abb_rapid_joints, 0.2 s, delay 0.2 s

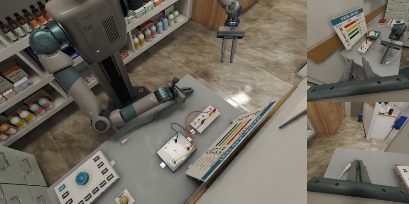R joints 39 8 -66 96 -126 51 -18, 508 244 20, 9 80 -60, 99 -10 1, 10. L joints 77 85 -92 104 -46 37 -63, 586 422 198, 50 -65 -57, -79 -61 0, 32. Torso joints 732. Base. Camera 840 -233 874, -44 26 -86, 66 74 -11
T_ROB_R: MoveAbsJ [39.0,8.2,-66.2,95.8,-126.4,51.4,-17.9], vmax, fine, tool0;
T_ROB_R: g_MoveTo 10.4;
T_ROB_L: MoveAbsJ [77.1,85.4,-91.5,104.2,-46.3,36.5,-62.6], vmax, fine, tool0;
T_ROB_L: g_MoveTo 32.3;
Set_torso [732.0];
Set_base [0.0,0.0,0.0];

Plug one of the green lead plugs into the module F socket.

T_ROB_R: MoveAbsJ [49.1,8.3,-68.6,100.6,-123.5,63.0,-19.8], vmax, fine, tool0;
T_ROB_R: g_MoveTo 0.5;
